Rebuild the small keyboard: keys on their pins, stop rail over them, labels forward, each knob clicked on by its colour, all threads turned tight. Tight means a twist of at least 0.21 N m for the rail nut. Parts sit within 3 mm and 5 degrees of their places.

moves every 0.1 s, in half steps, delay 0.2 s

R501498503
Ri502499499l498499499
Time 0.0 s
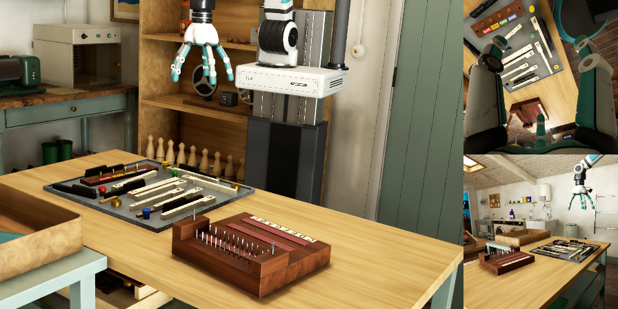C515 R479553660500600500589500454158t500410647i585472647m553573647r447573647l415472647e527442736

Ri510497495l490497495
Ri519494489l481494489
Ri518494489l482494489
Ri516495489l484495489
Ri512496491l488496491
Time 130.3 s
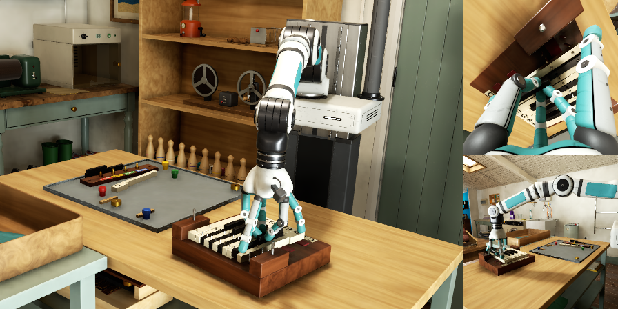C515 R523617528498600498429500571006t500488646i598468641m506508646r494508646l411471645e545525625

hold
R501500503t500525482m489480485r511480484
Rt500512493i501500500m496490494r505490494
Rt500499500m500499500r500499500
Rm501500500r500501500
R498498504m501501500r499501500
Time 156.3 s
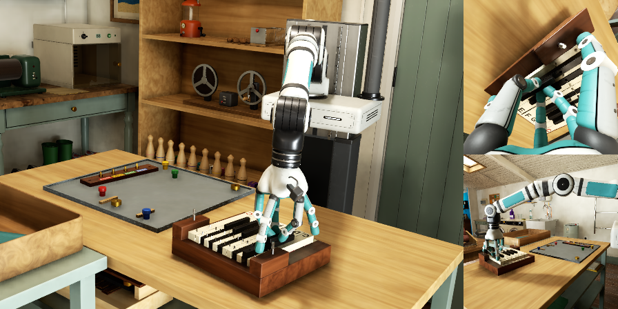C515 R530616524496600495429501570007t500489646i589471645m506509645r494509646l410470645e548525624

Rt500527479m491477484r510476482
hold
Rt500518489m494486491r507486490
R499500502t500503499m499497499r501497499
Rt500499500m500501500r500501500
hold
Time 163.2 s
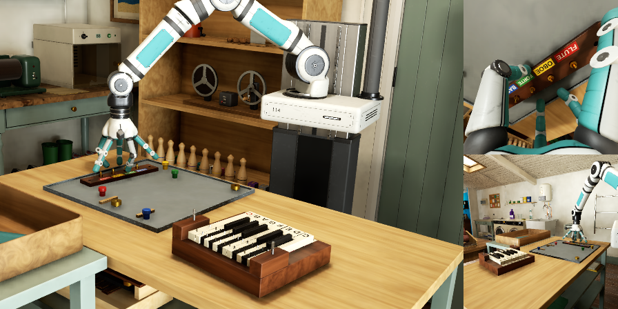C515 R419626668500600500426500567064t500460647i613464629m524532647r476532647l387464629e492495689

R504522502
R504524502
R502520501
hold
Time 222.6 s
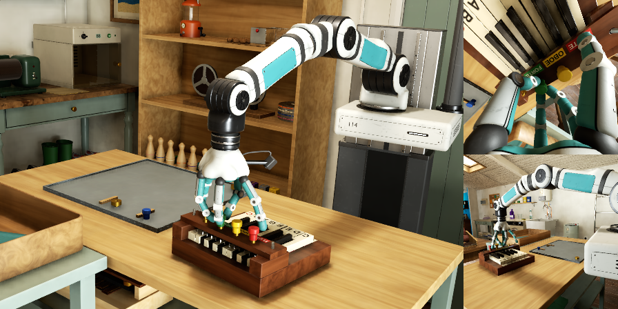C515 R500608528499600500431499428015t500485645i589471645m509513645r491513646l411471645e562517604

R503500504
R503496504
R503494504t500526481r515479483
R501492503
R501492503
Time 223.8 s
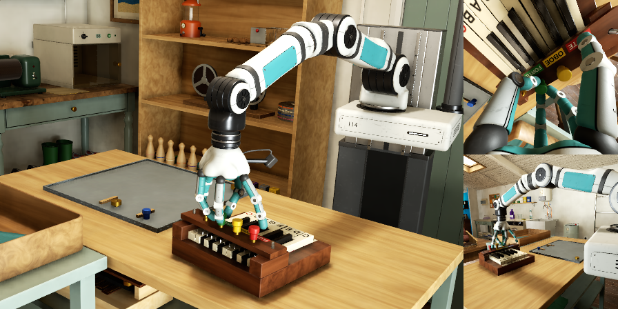C515 R500608528499600500431499428015t500485645i589471645m509513645r491513646l411471645e562516605

Rm500501499r500501499
Rt500500499m500500499r500500499
R501494503t500498499m501501499r499501499
R501486503m501501499r499501499
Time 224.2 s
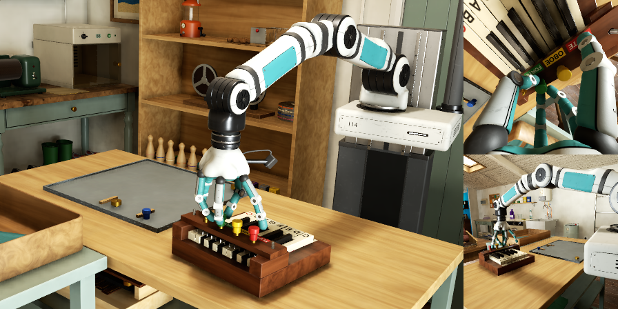C515 R500608528499600500431499428020t500483646i589471645m510515646r489515646l411471645e562516605

R501474503t500498500r499501499
R496462507i508498496m501501500r499502500l492498496
R491452513t500498501i515495491m501501501r499502501l487496493
R473454536500498500500t500498501i516495490m502501501r499502501l487496492
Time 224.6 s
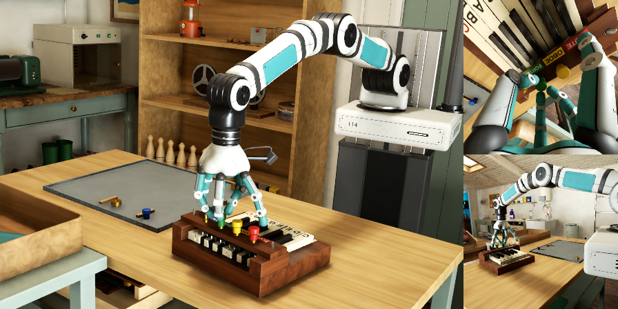C515 R500603528499600500431499428023t500481645i591470644m511516645r489516645l409470644e563514605

R452464561501496498500t500498501i514495490r499501501l487496491
R439476575501494498500i510497493m501501501l489496492
R438486576500494500500i507498494
R438490576500496500500l495498495
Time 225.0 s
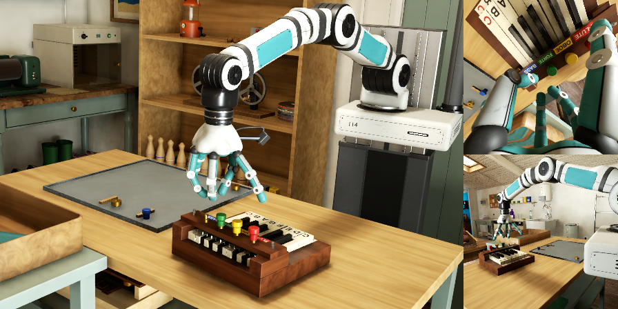C515 R492595538500600500433500426026t500479646i607465634m513517646r488517646l395466636e559508611

R437494578500496500500i502500498
R437498578500494500500i504499496l498500498
R437500578i504499496
R440506577502496501500
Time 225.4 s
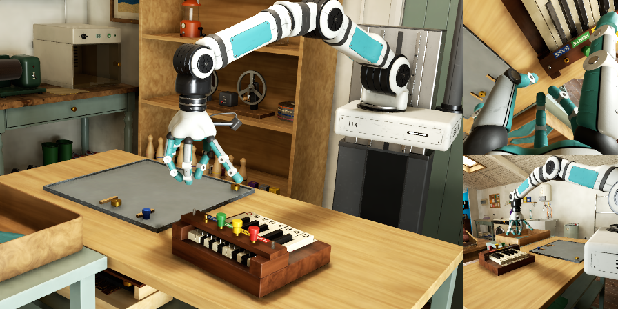C515 R478594554500600500436500423027t500479646i610465632m513518647r487517646l389464630e553507619

R440516577502494501500
R441526574
R443536570500496500500
R452554561500496500500
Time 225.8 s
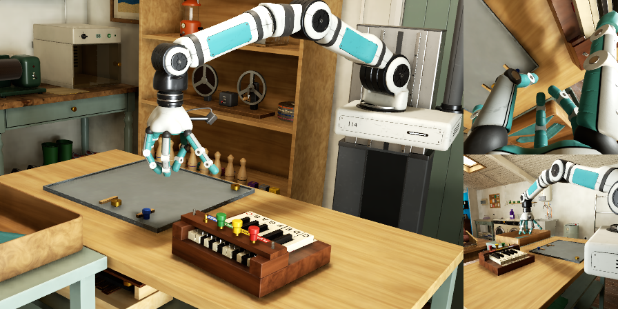C515 R464597571500600500439500421027t500479646i610464632m513518647r487517646l387464629e546510626

R461568552499496502500
R473578536
R484582523
R493570510
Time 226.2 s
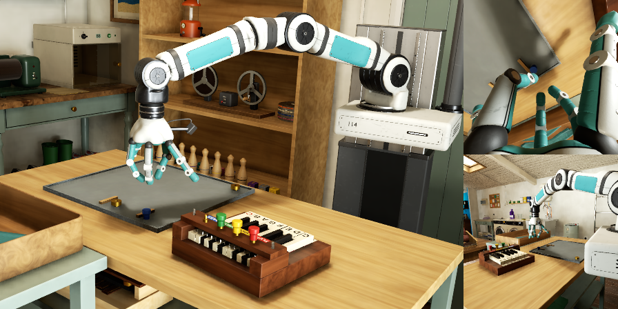C515 R454610584501600500441500419027t500479646i610464632m513518647r487517646l387464629e540520630

R500550504
R502524501
R504506502
hold
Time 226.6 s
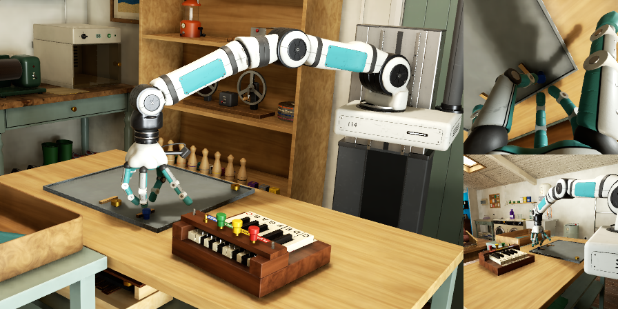C515 R452624585500600500441500419027t500479646i610464632m513518647r487517646l387464629e538528630

hold
R502498501
hold
R502500501
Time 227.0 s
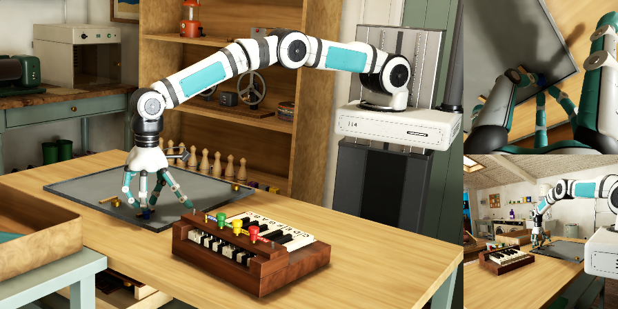C515 R452624585500600500441500419027t500479646i610464632m513518647r487517646l387464629e538528630

R504508502
R504516502
R504518502
R504514502
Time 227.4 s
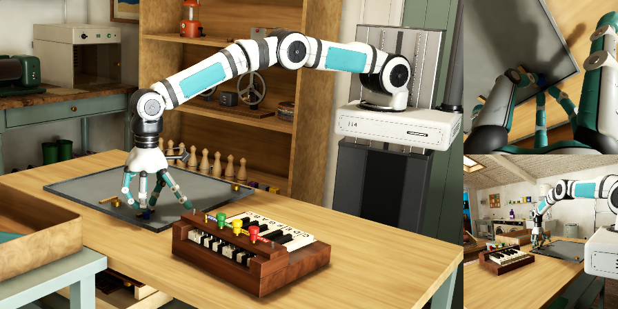C515 R452626586500600500441500419027t500479646i610464632m513518647r487517646l387464629e538529630

hold
hold
hold
hold
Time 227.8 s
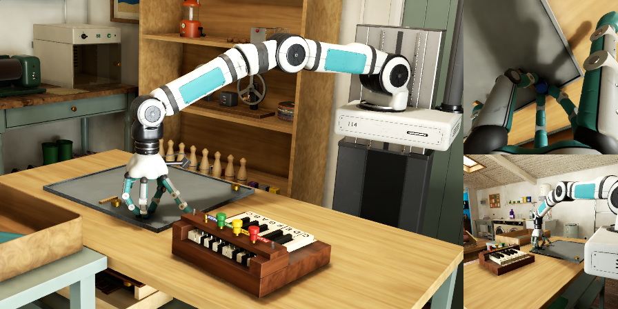C515 R452629586500600500441500419027t500479646i610464632m513518647r487517646l387464629e537530630

hold
R503496499
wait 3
R504500502t500502500i503499497m498498500r501498500
R504502502t500504500m497496500r503496500
Rt500504500m497496500
Rt500504500m497495500r503496500
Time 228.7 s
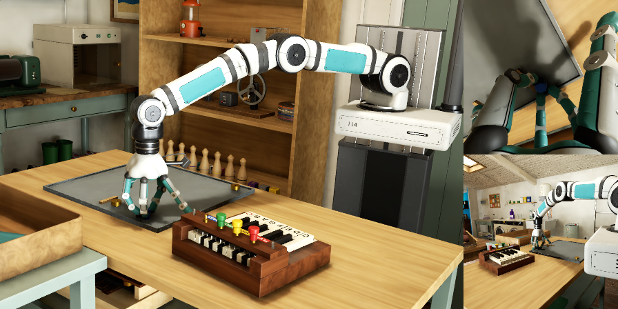C515 R453629585500600500441500419026t500479646i610464632m512517647r488517646l387464629e538530630

Rt500504500m497495500r503496500
R502496501t500501499m499499499r501499499
R502492501t500505497i501499499m497496497r503496497l502500502
R502486501t500510494i498500501m494492494r505493495l505501505
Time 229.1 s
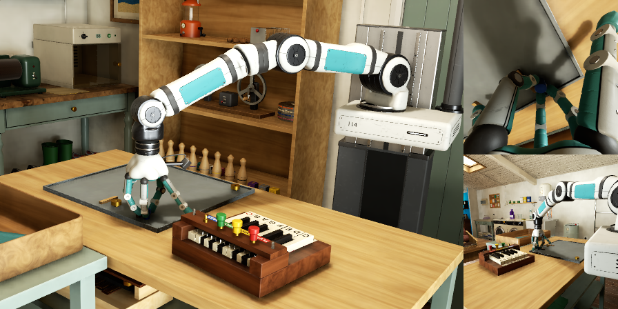C515 R453629585500600500441500419018t500483647i610464632m510514648r490514647l387464629e538530630

R504476502t500513493i495501504m493490493r507491494l506502505
R504466500i494502505l506502505
R503452499i494502505l506502505
R504440497i494502505l506502505
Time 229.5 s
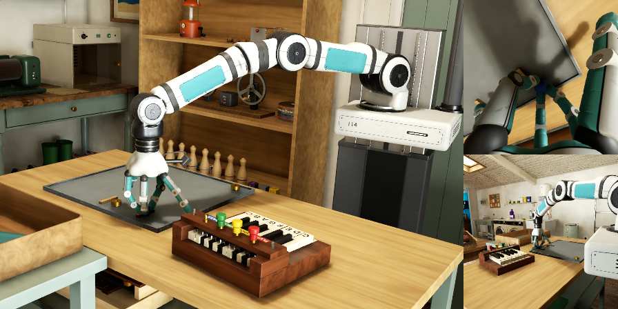C515 R453625585500600500441500419016t500484646i606465635m509513646r490513646l393465634e538527630

R509422491i494502504l506502505
R517412484l506502504
R528412469501502498500
R541424453501504498500i496502503l502500501
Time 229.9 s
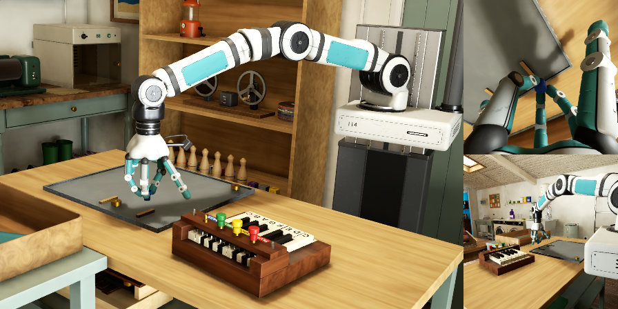C515 R454609583500600500441500419016t500484646i599467640m509513646r490513646l399467639e541518630

R552440441500504500500i495502503l503501502
R558456433500506500500l504501502
R560472427500506500500i498500501
R561486425500506500500i498500501
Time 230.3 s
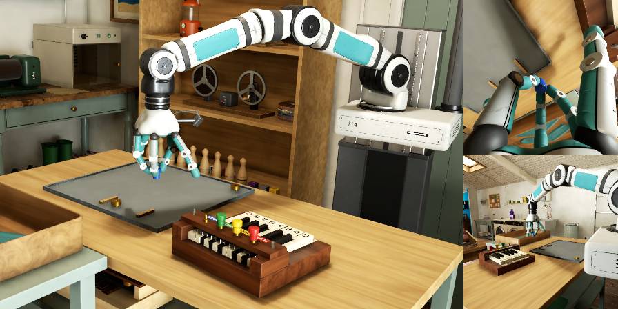C515 R464596571500600500438500422016t500484646i594469643m509513646r490513646l403468642e547509625

R564494425500506500500i498501501l503501501
R564498425500506500500i499501501l504501502
R564502425
R561508425498504499500i499500500l503501502
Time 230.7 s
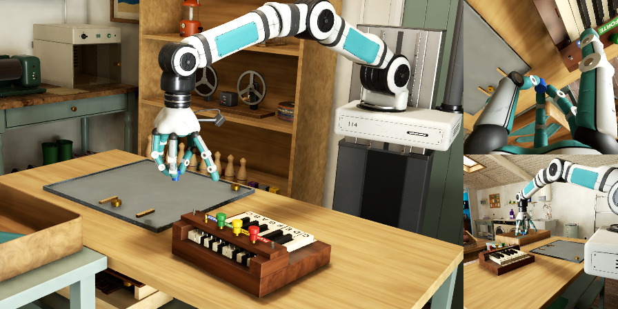C515 R478594554500600501434500425016t500484646i593470644m509513646r490513646l408470644e554508618

R559516431498506499500i501500499l502501501
R552526441500506500500
R534532463i499500500
R514532485
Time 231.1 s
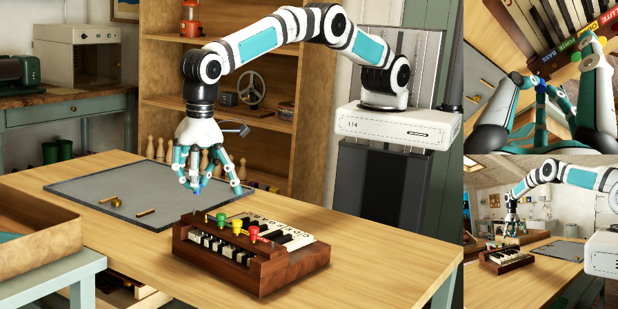C515 R489597540500600500432500427016t500484646i593470644m509513646r490513646l410471645e559512610

R504520497498500499500i497501501
Ri497501501
hold
hold
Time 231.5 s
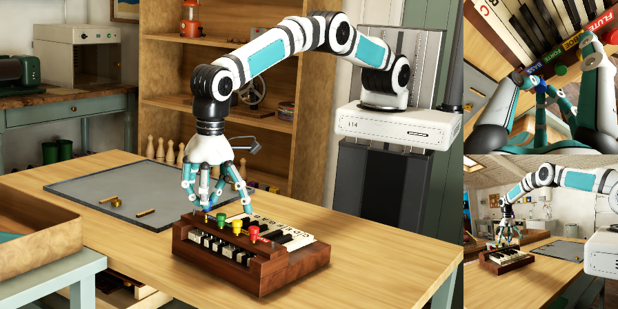C515 R492603536500600500431500427016t500484646i590471645m509513646r490513646l411471645e559514608

hold
hold
hold
R500500504
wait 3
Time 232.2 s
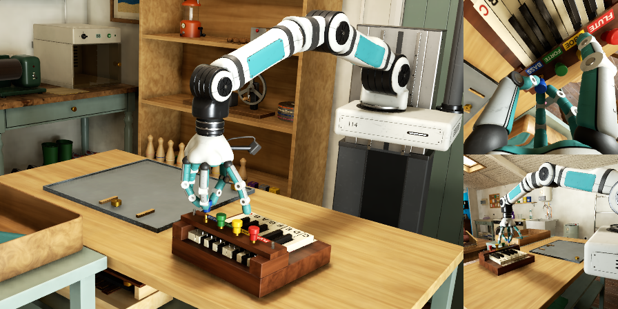C515 R492603536500600500431500427016t500484646i589471645m509513646r490513646l411471645e559514609

hold
R500502500
R500506500
R501506503
R501504503
R501506503
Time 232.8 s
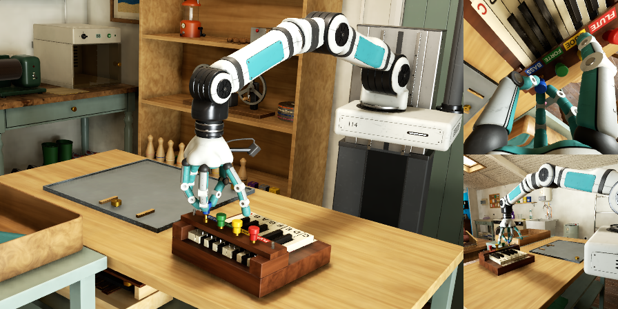C515 R492605536500600500431500427016t500484646i589471645m509513646r490513646l411471645e559515608

R501508503
R502508501
R502506501
hold
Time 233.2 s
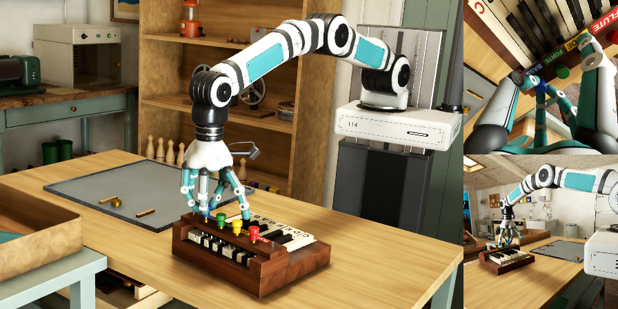C515 R492607536500600500431500427016t500484646i589471645m509513646r490513646l411471645e558516608

R501498503
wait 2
R501500503t500519488i502499499m490486490r511486489l498499499
R501504503t500527481m485480484r515480483
R501506503t500527480i501500500m485479483r515479483l499500499
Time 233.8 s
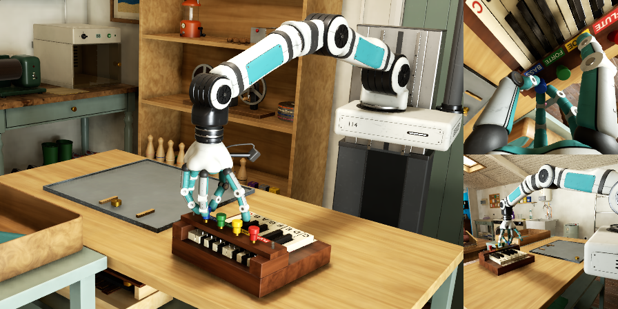C515 R492607536500600500431500427016t500484646i589471645m509513646r491513646l411471645e558516608

R501508503
R501512503i499500501l501501500
R501516503t500526481
R501520503
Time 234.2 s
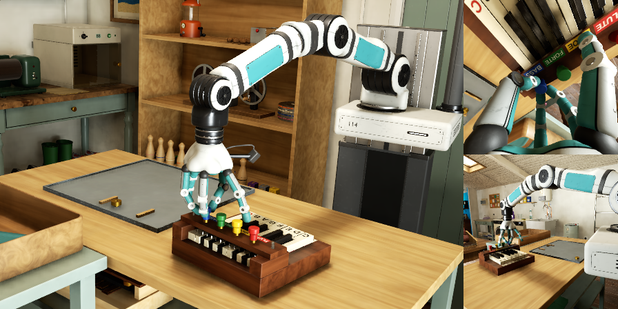C515 R492608536500600500431500427015t500485645i590471645m509513646r491512646l410471644e558517608

R501524503
R501528503
R503530504
R499500502500500500500
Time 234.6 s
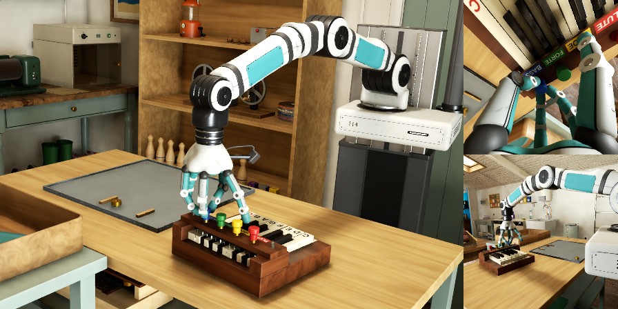C515 R492608536500600500431500427015t500485645i590471645m509513646r491512645l411471645e558518608

hold
hold
R503502504
hold
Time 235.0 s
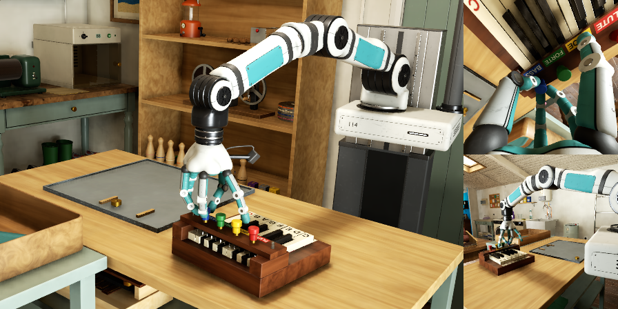C515 R491608536500600500431500427015t500485645i590471645m509513646r491512645l411471645e558517608

hold
R503502504
R503500504
R503496504
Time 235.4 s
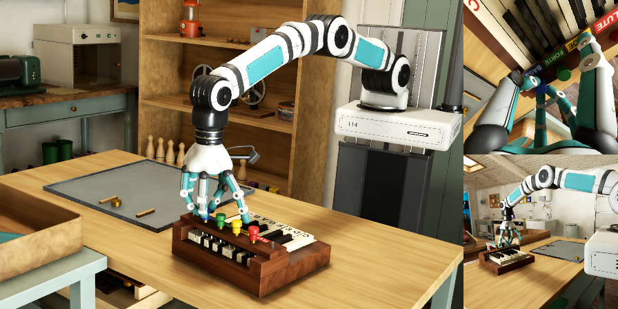C515 R492608536500600499431499427015t500485645i590471645m509513646r491512645l411471645e558516608

R503494504
R503492504
R501492503501500498500
hold
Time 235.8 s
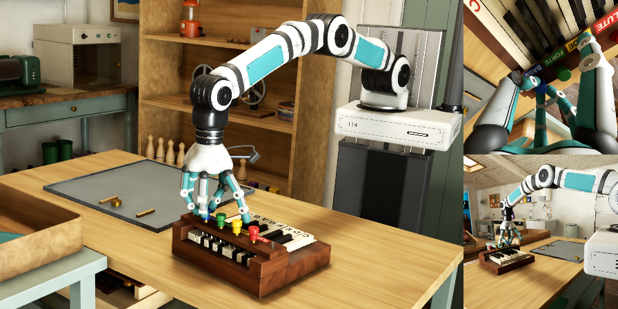C515 R492608536500600500431500427015t500485645i590471645m509513646r491512646l411471645e558515608

hold
hold
R501500503t500514492m492488493r508489493
R501502503t500499500m500499500r500499500
Rm500501500r500501500
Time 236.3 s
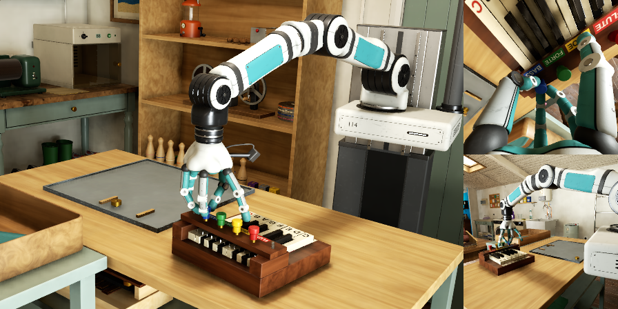C515 R492607536501600500431500427015t500485645i590471645m509513646r491512646l411471645e558516608

Rm500501499
R503496504t500501499m500501499r500501499
R501494503t500500499i502500499m501501499r499501499l498499499
R502484501t500498499m502502499r498502499
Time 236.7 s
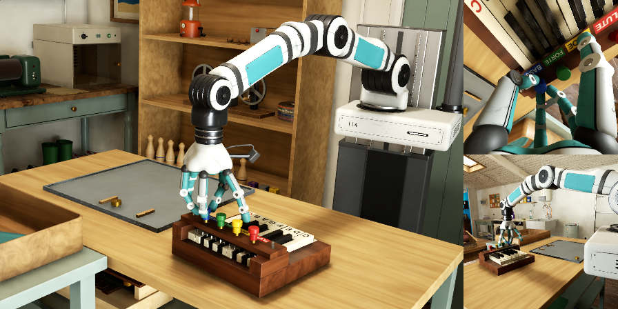C515 R492608536501600500431500427019t500482646i590471645m510515646r490514646l411471645e558516608

R502472501
R502458501t500498500i503499498m501502500l497499499
R501450503t500499501i512496493m501501501r499502501l489497494
R501458503t500498502i515495491m501501501l487496492
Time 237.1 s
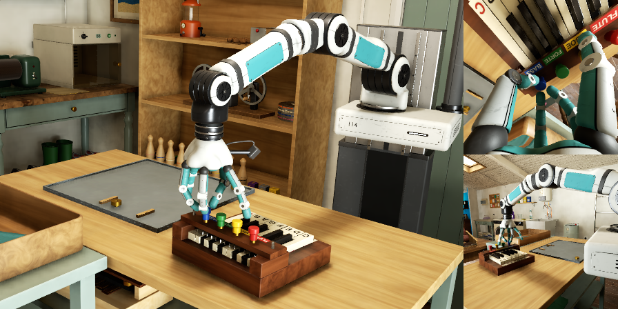C515 R492602536501600500431500427024t500481645i592470644m512517645r488516645l408470644e559514609

R501474503i514495490l487496491
R501490503i510497492l489496492
R501496503t500499500i504499496l492497494
Ri508498493l494498495
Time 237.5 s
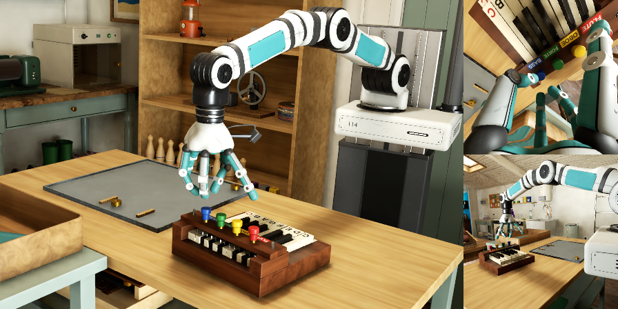C515 R492596536501600500431500427027t500479646i606466635m512517646r488517646l394466635e559512609

hold
Ri502499498m501501501r499501501
Rt500490504i496501504m506508504r494509504l502501502
Rt500469507i487504510m519526507r481526507l511503509
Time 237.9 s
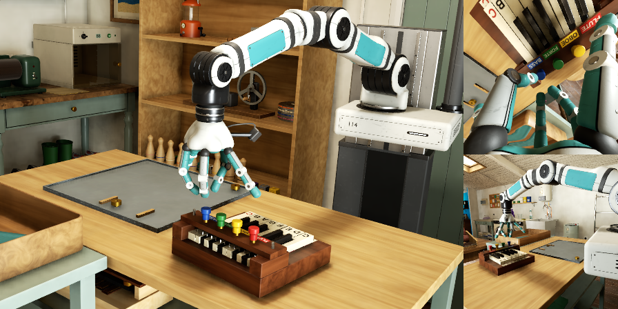C515 R492596536501600500431500427027t500478646i612464630m512518646r487517646l388464630e559512609

Rt500450504i480506513m532543503r468543503l520506514
Rt500445497i479506512m534546497r466546497l523507514
Rt500461493i487504505m524533493r476534493l517506509
Rt500479494m513518494
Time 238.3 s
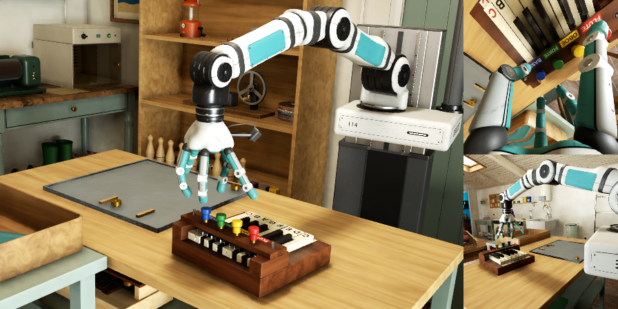C515 R492596536501600500431500427121t500431652i590471646m540555653r460555652l405469642e559512609

Ri500500498
Rr498502499
hold
R502494501t500508500i498501500m499498500r501498500l503501500
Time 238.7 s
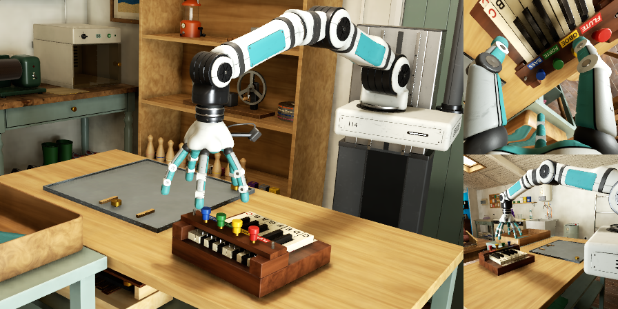C515 R492596536501600500431500427158t500410646i585472647m553572647r448572647l414472646e559512609

R502484501t500513500i494502500m496495500r504495500l506502500
R504474506t500513500i491503500m495493500r506492500l509503500
R505470521500498500500t500509500i490503500m494492500r506491500l510503500
R506468537500494500500t500506500i490503500m494492500r506491500l510503500
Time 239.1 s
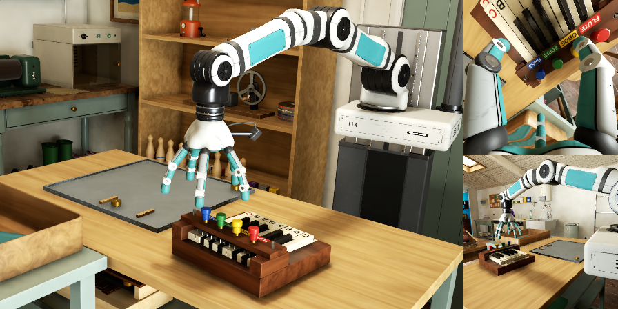C515 R492594536501600500431500427148t500422646i579474647m549568647r451567647l420474647e560510610

R507474553500490500500t500504500i490503500m494492500r506491500l510503500
R509480563500488500500t500503500i490504500m494492500r507491500l510503500
R512486566500488500500t500504500i489504500m494492500r507491500l511503500
R511488568502488501500t500506500i489504500m494492500r507491500l511504500
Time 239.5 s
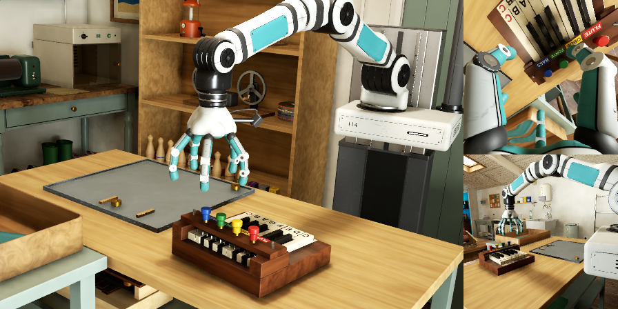C515 R493589544500600500435500424129t500428647i569477647m543559647r458558647l431478647e562498616

R511490568502488501500t500507500i489503500m494492500r507491500l511504500
R511492568500488500500t500508500i489503500m494491500r507491500l511504500
R512494571500488500500t500508500i489503500m493491500r507490500l511504500
R512494571500488500500t500508500i489504500m493491500r507490500l511503500
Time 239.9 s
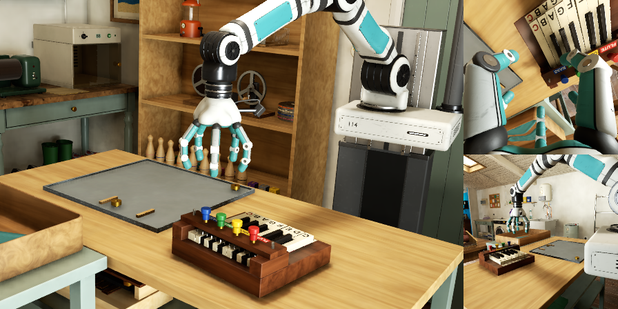C515 R496587561500600500444500417105t500436647i554482647m535548647r467546647l445482647e566486625

R511494568500488500500t500508500i489504500m493491500r507490500l512503500
R511496568500488500500t500509500i489504500m493491500r507490500l512503500
R511498568503488499500t500510500i488504500m493490500r507490500l512504500
R511498568503488499500t500511500i488504500m493490500r507490500l511504500
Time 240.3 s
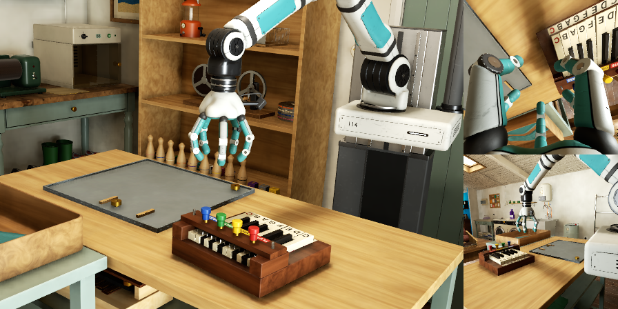C515 R498586576500600499452499412080t500446647i542486647m527538647r475535647l458486647e570478633

R511496568500488500500t500511500i488504500m493490500r507490500l511504500
R510496570500488500500t500511500i489504500m493490500r505494500l511504500
R512498571500488500500t500511500i494502500m496495500r504495500l505502500
R511500568500488500500t500511500i496501500m496495500r503496500l505502500
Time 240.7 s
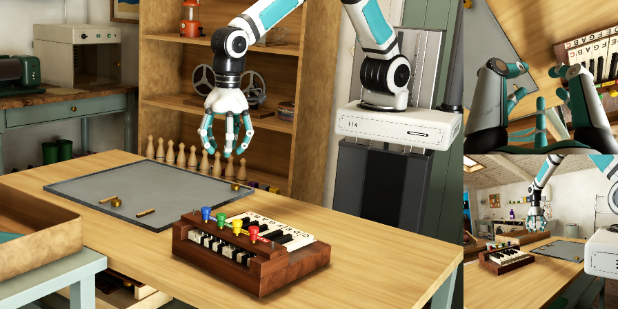C515 R500586589500600500459500409056t500458647i530490647m520528647r482525647l470490647e573472641

R511500568502488501500t500511500m497496500
R511502568502488501500t500504498i492502497m495493497r505494497l508502497
R513506569500488500500t500501499i499500499m499498499r500499499l501500499
R511508568500490500500t500502500
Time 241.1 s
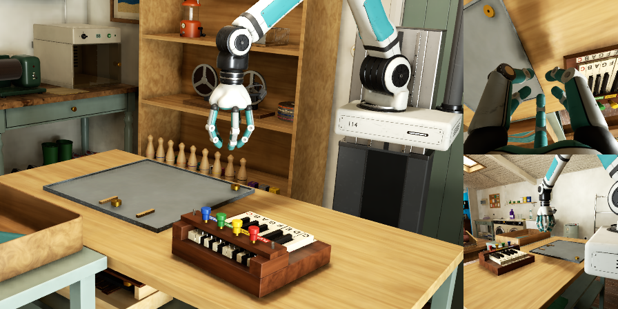C515 R503586606499600500469500405036t500472646i524492647m515521647r486520647l477493647e577468648

R511510568501490498500t500504499i496502498m497495498r502496498l504502498
R511512568503488499500t500512496i484506492m490486492r510486492l516505492
R512516566502488501500t500517491i475508485m484479485r515479485l525508485
R511520563500488500500t500497502i506498503m504505503r496506503l494498503
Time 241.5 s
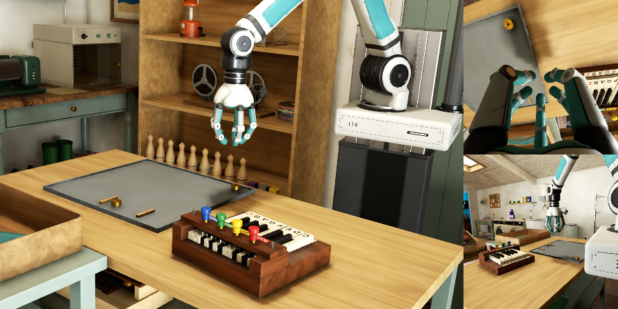C515 R505589621500600500477500403025t500476645i518494644m511515644r489515644l482494644e580465654

R511524563500488500500t500493505
R510530561500490500500r492512507
R509534558502490501500
R509540554502490501500
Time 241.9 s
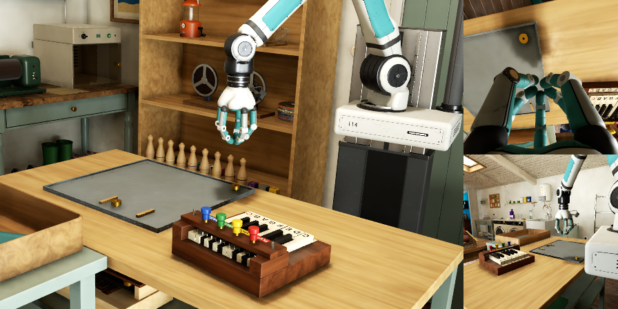C515 R507593633500600500485500401028t500476646i519494645m512517645r487517645l481493645e580464658

R509546549500492500500m500501500
R507550544500494500500
R506554537500494500500
R504558529502494501500
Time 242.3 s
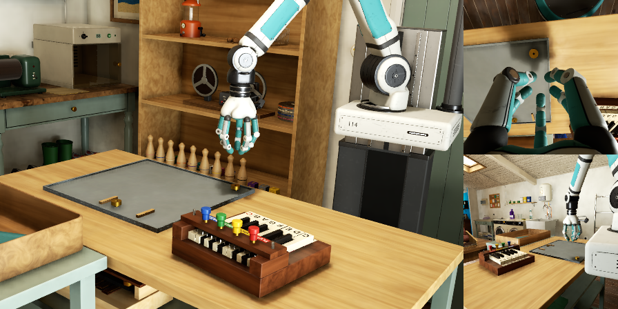C515 R509603644500600500492500400033t500475647i523492647m515520647r486520647l477492646e575466660

R503562521502496501500
R504562515
R504554511
R502544505499498502500
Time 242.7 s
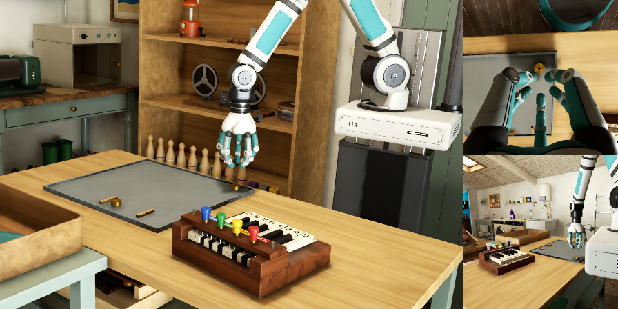C515 R509617650500600500496500400033t500475647i523492647m514520647r486520647l476492646e566472660

R501534503
R502522501500500500500
R503510499
hold
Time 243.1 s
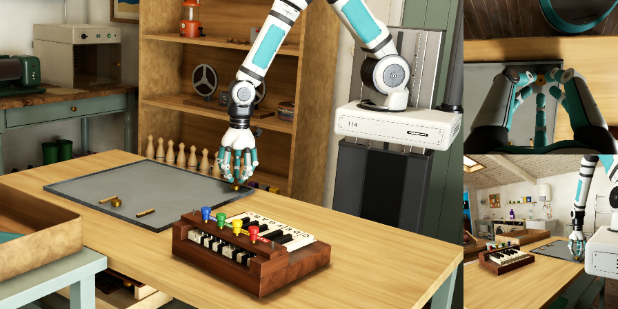C515 R509626651500600500497500400033t500475647i523492647m514520647r486520647l476492646e560476660

hold
hold
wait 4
R500508500
R500516500
